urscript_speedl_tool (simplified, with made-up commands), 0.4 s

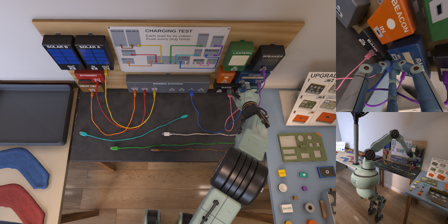R 338 931 462, 10 57 81, 86 -45 22, 10, tips 0 -13 147, 8 5 144, -13 9 147. Base. Camera 1877, 1 94 35, 100 -1 0

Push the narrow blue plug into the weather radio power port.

speedl(in_tool([0.007, 0.003, 0.023, 0.00, 0.00, 0.00]), a=5)
rq_move(255)
set_thumb([0.000, 0.000, 0.000])
set_index([0.000, 0.000, 0.000])
set_middle([0.000, 0.000, 0.000])
set_base([0.000, 0.000, 0.000])
